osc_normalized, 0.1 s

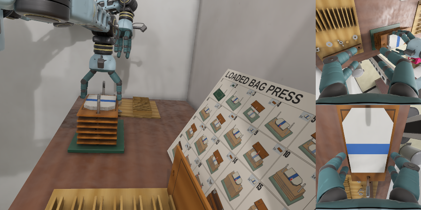R 404 132 137, 0 0 -100, -100 -8 0, 99, tips 19 -58 131, 19 58 131, -19 58 131, -19 -58 131. L 448 357 265, -4 -37 -93, -10 -92 37, 49, tips 19 33 131, 19 -33 131, -19 -33 131, -19 33 131. Base. Camera 517 -639 333, 10 96 -27, 99 -7 10

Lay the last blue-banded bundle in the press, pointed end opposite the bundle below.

[0.000, 0.000, 0.006, 0.000, 0.000, 0.000, -0.80, 0.000, 0.000, 0.000, 0.000, 0.000, 0.000, 0.000, 0.000, 0.000, 0.000, 0.000, 0.000, 0.000, 0.000, 0.000, 0.000, 0.000, 0.000, 0.11, 0.000, 0.000, 0.000, 0.000, 0.000, 0.000, 0.000, 0.000, 0.000, 0.000, 0.000, 0.000, 0.000, 0.000, 0.000]
